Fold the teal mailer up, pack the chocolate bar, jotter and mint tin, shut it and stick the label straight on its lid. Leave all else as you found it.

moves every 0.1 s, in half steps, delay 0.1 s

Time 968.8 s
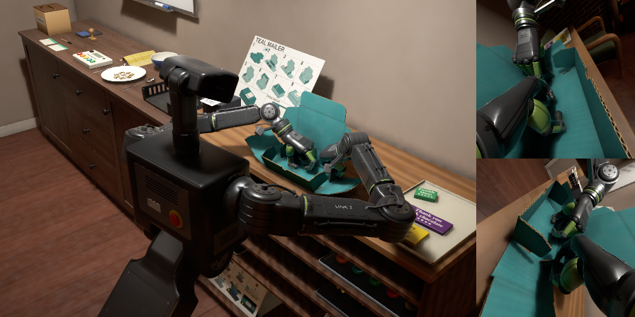C530 R577715591527592530436494577000t517538605i519551607m507545563r490543556l478542551e593683486 L554718606519597487421523556016t518477608i518435607m506457575r490460566l479461559e453691627

L451416529t499495498
L449418529e464460516
L451420529500502500500t500497499e468458513
L453420528e473462510
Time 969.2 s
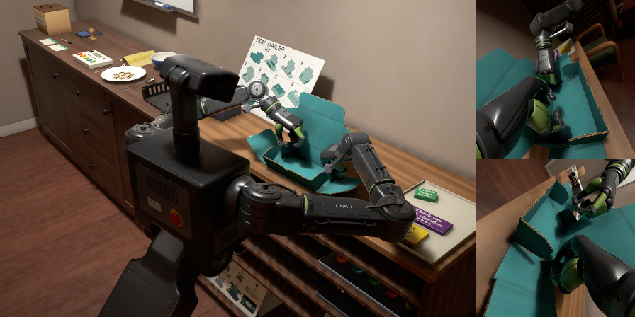C530 R577715591527592530436494577000t517537605i519551607m507545563r490543556l478542551e593683486 L543699613521597486421525557011t517472606i518435607m506457575r490460566l479461559e445683630

L465444520t500499500
hold
L498498500
hold
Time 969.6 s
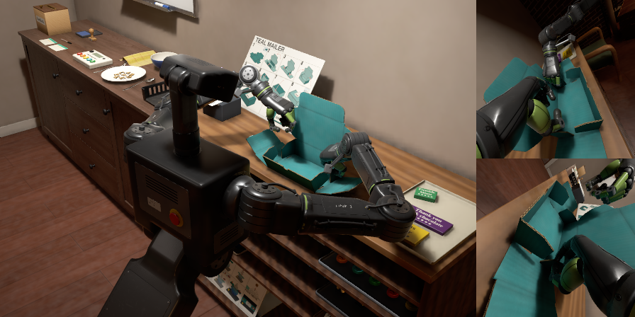C530 R577715591527592530436494577000t517537606i519552607m507545563r490543556l478542551e593683486 L539692616520597486422525557010t518471606i518435607m506457575r490460566l479461559e443679631

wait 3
L496498499
hold
L498498498
hold
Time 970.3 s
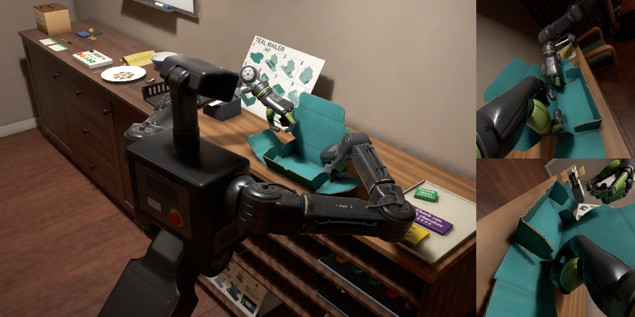C530 R577715591527592530436494577000t517537606i519552607m507545563r490543556l478542551e593683486 L538692616520597486422525557010t517471607i518435608m506457575r490460566l479461559e442679631

hold
Li500500501
Lt500503504i499494508m500500506r500501502
Lt501515515i499481516m499496523r500503515l501502508
Lt500530517i501467515m498465545r499485543l500497531
Lt498534511i503468507m498441542r497454552l496470547
Lt498525502i505482500m499446522r498439536l491442535
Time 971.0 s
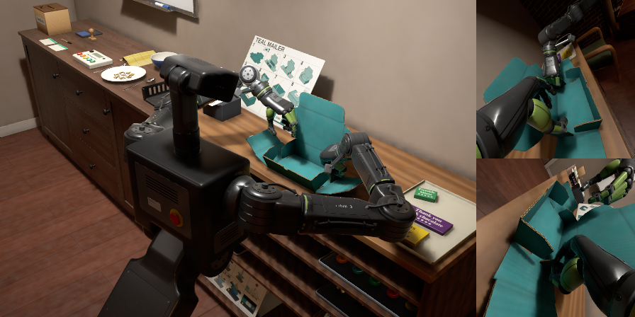C530 R577715591527592530436494577000t517537606i519552607m507545563r490543556l478542551e593683486 L538692616520597486422525557084t517504625i519398625m504413625r488432619l476446604e443679631

Lt498512499i503493499m500473505r499454511l493446512
Lt499505498m500489499l497469496
Lr500488498l501488495
Lt499501500l501492496
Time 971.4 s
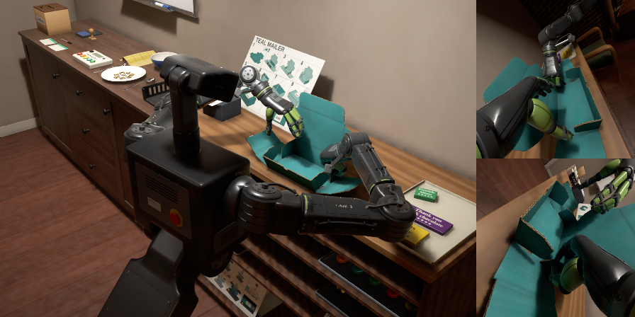C530 R577715591527592530436494577000t517537606i519552607m507545563r490543556l478542551e593683486 L538692616520597486422525557096t516512623i521394624m504394625r487398622l472401605e443679631

Lm500499500
hold
hold
hold
R502504500 L483498508500484502500t500497501i500504501m500501500r500503500l500501500
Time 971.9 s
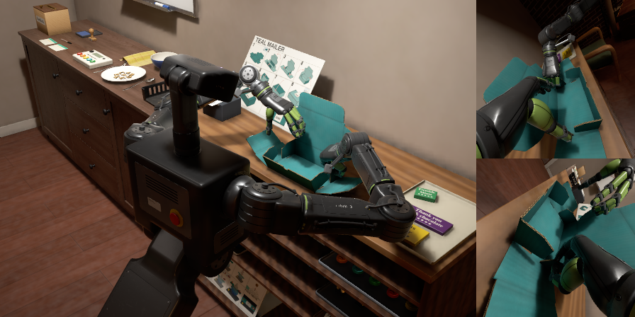C530 R577715591527592530436494577000t517537606i519552607m507545563r490543556l478542551e593683486 L538692616520597486422525557096t515512623i521394624m504393625r487393622l472396603e443679631

R502498502 L469498517500468502500t500492502i500506502m500503500
R502498502 L463498520498464500500t500498501i500502501m500501500r500502500
L463500520498464502500t500501500i500499500m500502500
L463500520500464502500m500501500
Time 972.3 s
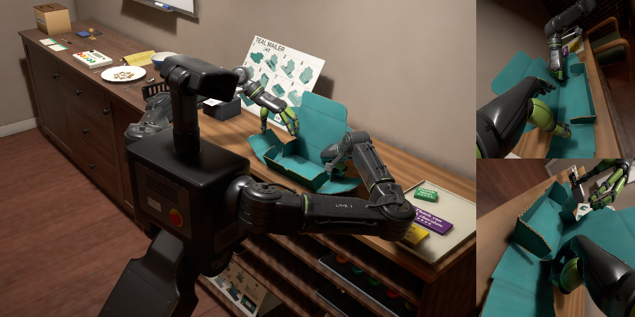C530 R578715591527592529436494577000t518537606i519551607m507545563r490543556l478542551e593683487 L531692620521597491409523535096t515509624i521397625m504395625r487396622l473400605e430679631

L465498520500462502500
L465498520500462502500
L465498520500464502500
L465498520500464502500
